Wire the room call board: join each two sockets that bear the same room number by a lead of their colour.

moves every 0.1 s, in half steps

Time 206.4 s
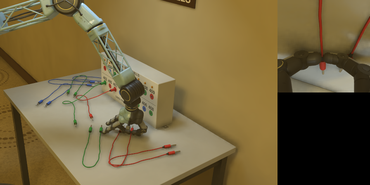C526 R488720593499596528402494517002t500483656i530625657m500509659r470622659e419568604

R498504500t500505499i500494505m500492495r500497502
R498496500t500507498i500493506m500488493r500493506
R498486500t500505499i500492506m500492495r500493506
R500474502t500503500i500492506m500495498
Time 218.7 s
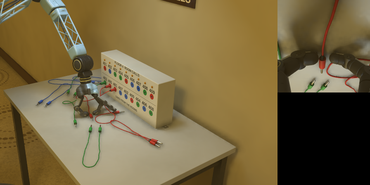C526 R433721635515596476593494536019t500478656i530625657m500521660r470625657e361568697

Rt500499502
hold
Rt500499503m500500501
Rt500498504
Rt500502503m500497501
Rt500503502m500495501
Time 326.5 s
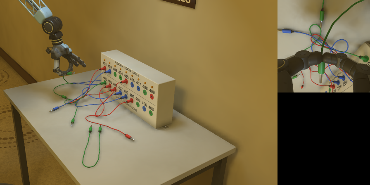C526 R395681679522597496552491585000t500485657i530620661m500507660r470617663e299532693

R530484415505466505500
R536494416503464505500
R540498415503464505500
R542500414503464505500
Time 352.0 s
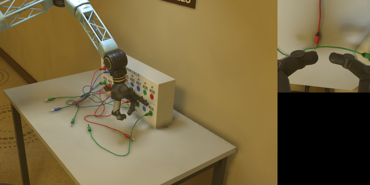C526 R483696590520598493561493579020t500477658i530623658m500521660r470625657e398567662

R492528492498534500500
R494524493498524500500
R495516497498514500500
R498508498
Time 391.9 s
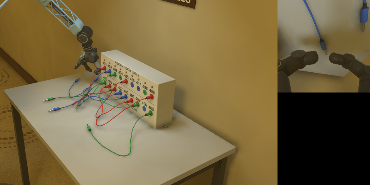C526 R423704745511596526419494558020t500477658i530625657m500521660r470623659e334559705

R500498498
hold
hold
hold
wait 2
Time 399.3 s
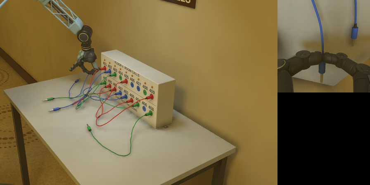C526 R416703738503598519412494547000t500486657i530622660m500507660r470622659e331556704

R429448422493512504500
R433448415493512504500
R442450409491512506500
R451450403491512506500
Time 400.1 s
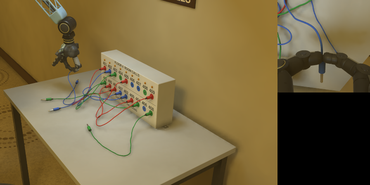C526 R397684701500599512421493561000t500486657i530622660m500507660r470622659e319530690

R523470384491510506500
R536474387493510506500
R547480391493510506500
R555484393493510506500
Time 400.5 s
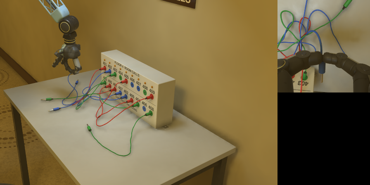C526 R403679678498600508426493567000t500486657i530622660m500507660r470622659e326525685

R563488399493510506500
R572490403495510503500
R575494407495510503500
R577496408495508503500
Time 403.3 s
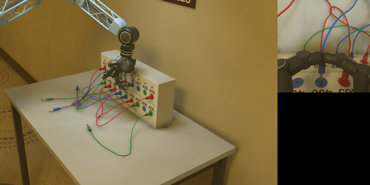C526 R474680639487599499441493580000t500486657i530622660m500507660r470622659e385559673

R507500505
hold
hold
hold
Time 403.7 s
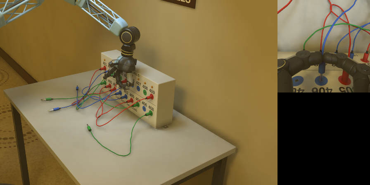C526 R475680640487599499441493580000t500486657i530622660m500507660r470622659e386560673

R500500500502500498500
R500500500505500495500
R500500502508500490500
R500498502511502485500
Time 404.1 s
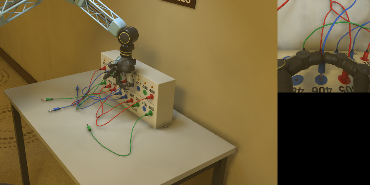C526 R475681640492600503440493580000t500486658i530622660m500507660r470622659e385558673

R502498502514502480500
R502498502515502478500
R505500503512502483500i500503497r500503497
R510500506509502488500
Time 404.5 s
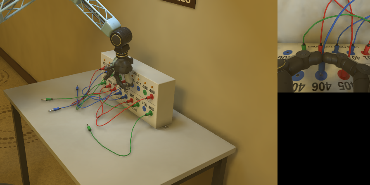C526 R476681641504599512441493580000t500486658i530622660m500508660r470623659e383551670

R514498509506500492500
R517498511505500493500r500503497
R517500512503500495500i500503497r500503497
R518500516503500495500
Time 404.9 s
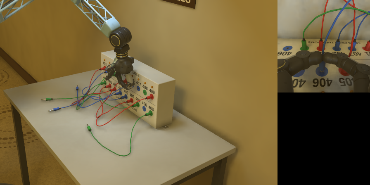C526 R478680642508599514441493580000t500486658i530621660m500508660r470622660e383549669

R521500518505500495500
R520500516i500503497r500503497
R520502514503500495500
R520502516i500503497
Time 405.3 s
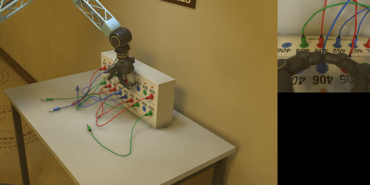C526 R480681643511598516441493580000t500486658i530620661m500509660r470622660e384550668

R521500518503500497500t500503499i500503497
hold
hold
R508500506
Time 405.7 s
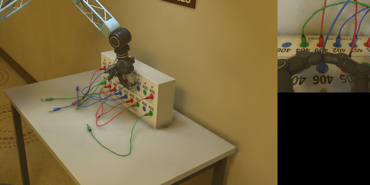C526 R480681643511598517441493580000t500486658i530618663m500509660r470621660e384549667

R498500498
R497500497
Ri500503497r500503497
R498500498
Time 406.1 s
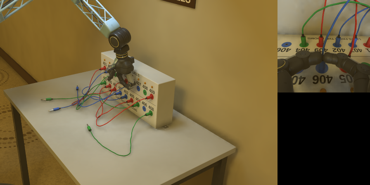C526 R480680643512598517440493580000t500486658i530618663m500508660r470621661e383548667

hold
Ri500503497r500503497
Rt500499500i500508493m500506500r500505496
Rt500495500m500511500
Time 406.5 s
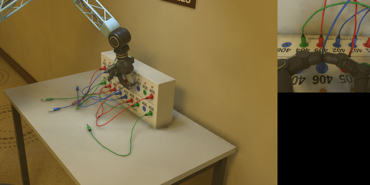C526 R480680643512598517440493580001t500485658i530617664m500510660r470620661e383548667

Rt500490500m500516499
Ri500506494m500510500r500504496
Rt500495500i500503497m500504500
R500500500i500503497
R498496498i500503497r500504496
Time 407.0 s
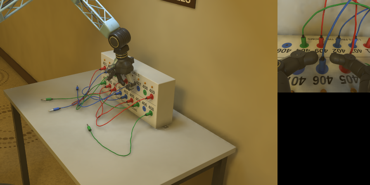C526 R479681643512598517441493580021t500477658i530619662m500522660r470622660e383548667

R495486497i500506495m500499500
R488472494500498500500
R481456490500496500500i500505496
R470458486500488500500i500503497
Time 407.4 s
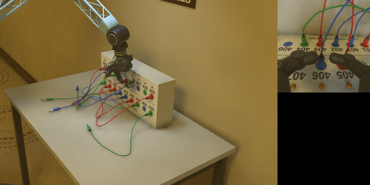C526 R477676642511598518439493579020t500477658i530623658m500521660r470622660e381544666

R462468488500478500500
R450486495500466500500
R441496501500456500500
R430500506500450500500
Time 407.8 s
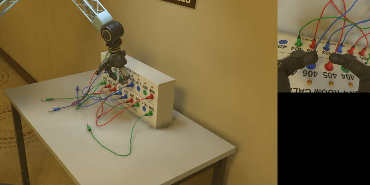C526 R468672641508598520424493565020t500477658i530624657m500521660r470622660e376536663

R424500509500444500500
R422500516502442500500
R421502522502440502500
R420502527502442502500
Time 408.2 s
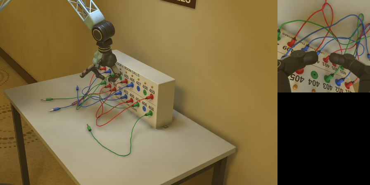C526 R452672644501597522405494530020t500477658i530625657m500521660r470622660e371528660

R421502531500442502500
R419502533500442502500
R422502534502440502500
R422502534502440502500
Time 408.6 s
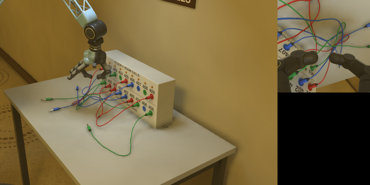C526 R436672650492597522401494489020t500477658i530625657m500521660r470622660e365522659

R422502534502442502500
R420502535500442502500
R420502537500442502500
R422502534500442502500
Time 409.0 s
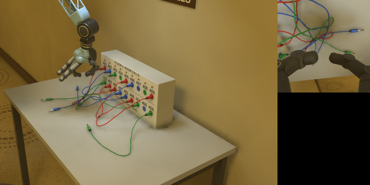C526 R420673657484597517413494450020t500477658i530625657m500521660r470622660e358517659

R422502534503442503500
R422502534501440504500
R422502536500440502500
R422502536500442502500
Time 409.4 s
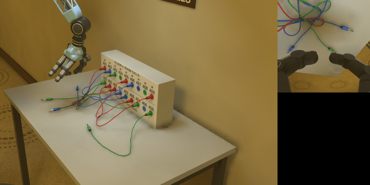C526 R406673663477597511437494423020t500477658i530625657m500521660r470622660e351514660

R420504537500442502500
R426510535501442504500
R428522535501442504500
R431540530501442504500
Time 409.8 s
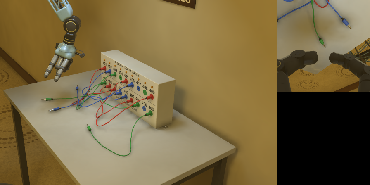C526 R389676671474596500478494403020t500477658i530625657m500521660r470622660e344513662

R436560527500442502500
R448572524500446502500
R459580520500454502500
R470576513500464502500
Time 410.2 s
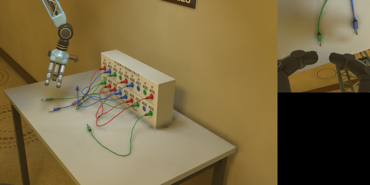C526 R378689676474596490516494401020t500477658i530625657m500521660r470622660e345520671

R479568507500472500500
R487552505500480500500
R493534504502488500500e505526521
R496518501502494500500
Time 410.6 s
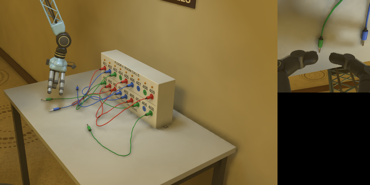C526 R375700677476596486531494405020t500477658i530625657m500521660r470622660e348528678

hold
hold
hold
R498508498
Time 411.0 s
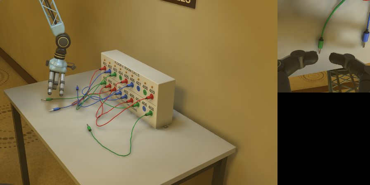C526 R374701677476596486532494405020t500477658i530625657m500521660r470622660e347528679

R496518499500498498500
R493534497501496494500
R491548496502496491500
R490560494505496493500
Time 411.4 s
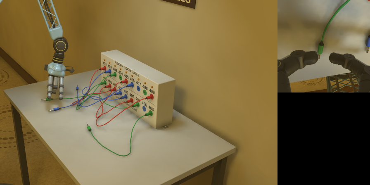C526 R373709677480597486534494406020t500477658i530625657m500521660r470622660e349532681

R493566497503496493500
R496558499
R496546501502498498500
R500530500
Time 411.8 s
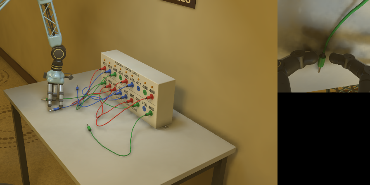C526 R372720676483598487536494407020t500477658i530625657m500521660r470622660e355540685

R502518498
R500508500
hold
hold
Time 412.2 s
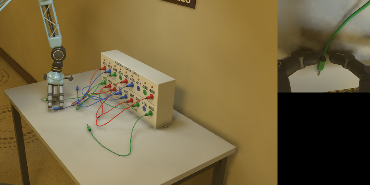C526 R372721677483598487536494407019t500478656i530626656m500521660r470622660e357541684

Ri500498502
Rt500498503
R500506498t500501502i500498502m500497500r500503497
R499506496t500503502m500495500
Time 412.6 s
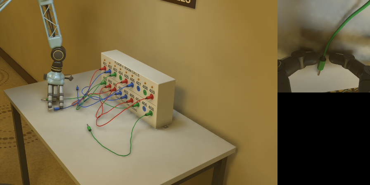C526 R372721677483598487536494407017t500479656i530626656m500519660r470622660e357541684

hold
R499506496t500503502m500495501
Rm500496501
Rt500502501m500495500
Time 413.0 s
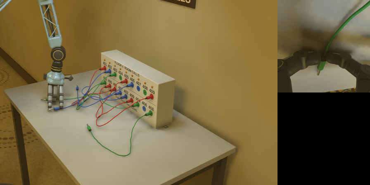C526 R372721677483598487536494407008t500482656i530626656m500514660r470621660e357541684

Rt500502501i500499501m500495500
Rt500503501m500495500
Rt500499501i500498502m500498499
Rt500503499i500495504m500493496r500501499
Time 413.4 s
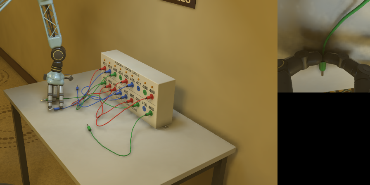C526 R372721676483598487536494407002t500484656i530626656m500510659r470621660e357541684

Rt500506497i500492507m500488493r500497503
Rt500507497m500487493r500493505
Rt500507498i500493506r500492506
Ri500493506m500490495r500492505
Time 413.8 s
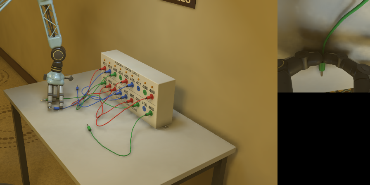C526 R372721676484598487536493407000t500485656i530624658m500508658r470613666e356542685

Rt500504500i500493506m500494497r500492505
Rt500502501i500493506m500497499r500496503
Ri500493506r500499501
Ri500492506r500502498
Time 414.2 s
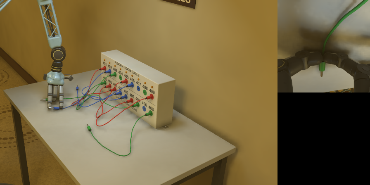C526 R372721676484598486536493407000t500485656i530623659m500509659r470608670e355542685

Ri500494505r500504497
hold
R498502498i500493506
R498496498i500494505r500502499
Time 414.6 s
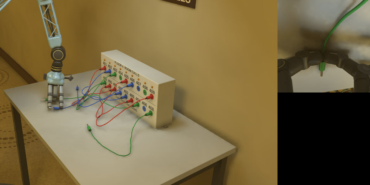C526 R372721676484598486536493407000t500485657i530622660m500509660r470612667e355541685

R498486498i500495504
R498474498i500497503m500495498r500501499
R500460500i500497502
R502452500t500503499i500496503
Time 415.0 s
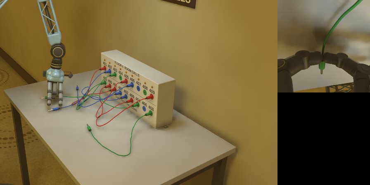C526 R372715676483598487536494407000t500485658i530617663m500508660r470613666e353538683

R502452500i500495503r500496502
R498464500i500494504r500495504
R500480500i500493505m500495497r500494504
Rt500504498i500492505m500494497r500493504
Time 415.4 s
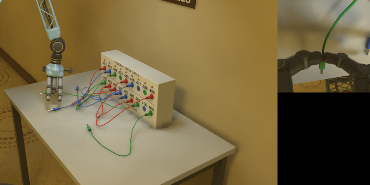C526 R372709676483598487536494407000t500485658i530611667m500508660r470609669e349531681

Ri500492505
R500500500i500492505r500493504
Ri500492504m500493497r500492504
Ri500508495r500507496
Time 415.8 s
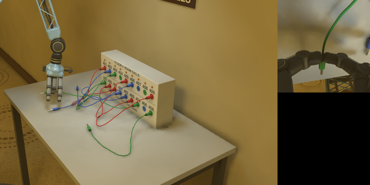C526 R372709676483598487536494407000t500485658i530601674m500508660r470599674e349531681

Ri500509495r500509495
Rr500509495
Ri500508494m500494496r500509494
Ri500508494r500508494
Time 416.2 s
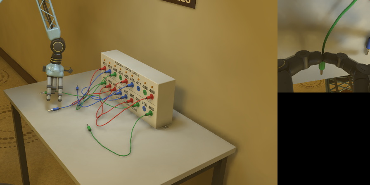C526 R372709676483598487536494407000t500485658i530613666m500508660r470611667e349531681

Ri500508494r500508494
Ri500508494r500508494
Ri500507494r500508494
hold
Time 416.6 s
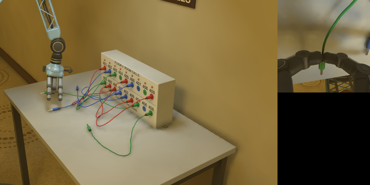C526 R372709676483598487536494407000t500485658i530622659m500508660r470620661e349531681

hold
R502496500500504500500
R505492497500510500500
R513484493500518500500
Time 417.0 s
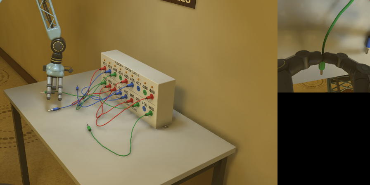C526 R373708676482598488532494405000t500485658i530622660m500508660r470623658e349531680

R518478490500528500500
R524470488500538500500
R527466485500548500500
R531460485500554500500
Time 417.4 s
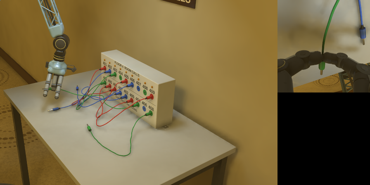C526 R377703674480598492509494401000t500485658i530622660m500508660r470623658e350527676

R535456482498556500500
R534456480498558502500
R536458479500558502500
R538462479500560500500
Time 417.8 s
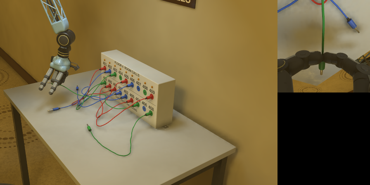C526 R385693670478597502464494407000t500485658i530622660m500508660r470623658e350522670

R540464478500558500500
R540468478500558500500
R542472476500558500500
R545474473500558500500
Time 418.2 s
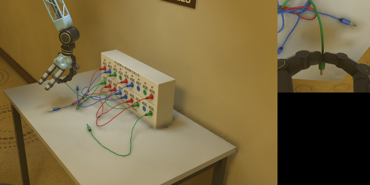C526 R393687666480597511430494429000t500485658i530622660m500508660r470623658e352518665

R544476476500558500500
R547480473500558500500
R549484472500558500500
R549486472502558500500
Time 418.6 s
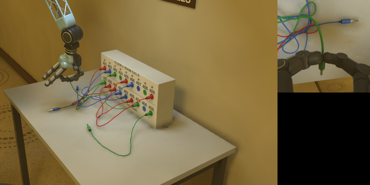C526 R402683660486597518407493463000t500485658i530622660m500508660r470623658e354517661

R549486472502558500500
R549486470500558500500
R551484472500558500500
R551486474500558498500
